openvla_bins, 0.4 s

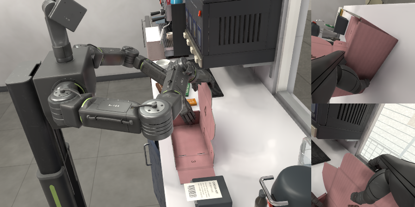R 190 -73 1226, 14 59 79, 87 -46 19, 44, tips 13 11 105, 17 68 105, 3 68 105, -10 68 102, -23 70 92. L 161 87 1429, 48 74 46, -4 -51 86, 5, tips 12 -34 103, 17 -51 104, 4 -52 104, -10 -52 102, -23 -54 91. Base. Camera 1725, -8 -85 -51

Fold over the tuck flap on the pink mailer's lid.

129 129 127 130 132 126 122 128 133 128 128 125 128 128 127 128 128 125 128 128 125 128 128 128 128 128 128 128 0 128 128 129 128 127 128 128 127 128 128 128 128 128 128 128 128 128 128
